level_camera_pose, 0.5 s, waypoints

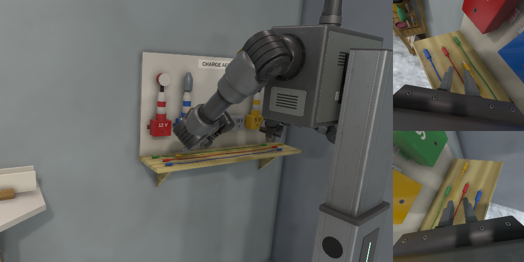R 415 384 1652, 19 70 69, 90 16 -41, 22. L -19 393 1385, -74 66 14, 15 -4 99, 25. Base. Camera 446, 1 22 98, 100 -6 0
R604596663519570569590516459022 L495598596426566514515496599025 B500500500

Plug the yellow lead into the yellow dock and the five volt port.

R620601682550559563578501438022 L498602607419559495494500600025
